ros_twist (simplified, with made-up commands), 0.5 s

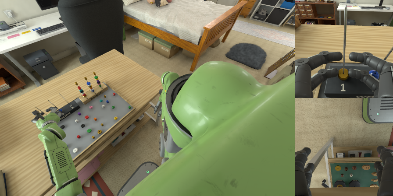R 286 -449 -5, 0 0 -100, 1 100 0, 126, tips 18 -74 147, 18 74 147, -18 74 147, -18 -74 147. L 731 90 71, 93 -1 -37, -1 -100 0, 10, tips 18 16 129, 18 -10 129, -18 -18 131, -18 17 131. Base. Camera 82 -55 675, 40 -44 -81, -74 -68 0

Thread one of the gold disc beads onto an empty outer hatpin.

right_twist: {linear: {x: 0.000, y: 0.000, z: 0.000}, angular: {x: 0.00, y: 0.00, z: 0.00}}
right_gripper: {position: 0.126}
right_thumb: {thumb_x: 0.000, thumb_y: 0.000, thumb_z: 0.000}
right_index: {index_x: 0.000, index_y: 0.000, index_z: 0.000}
right_middle: {middle_x: 0.000, middle_y: 0.000, middle_z: 0.000}
right_ring: {ring_x: 0.000, ring_y: 0.000, ring_z: 0.000}
left_twist: {linear: {x: -0.044, y: -0.001, z: 0.005}, angular: {x: 0.00, y: 0.00, z: 0.00}}
left_gripper: {position: 0.027}
left_thumb: {thumb_x: 0.000, thumb_y: 0.013, thumb_z: 0.004}
left_index: {index_x: 0.000, index_y: -0.023, index_z: 0.004}
left_middle: {middle_x: 0.000, middle_y: -0.020, middle_z: 0.005}
left_ring: {ring_x: 0.000, ring_y: 0.021, ring_z: 0.003}
cmd_vel: {linear: {x: 0.000, y: 0.000}, angular: {z: 0.000}}
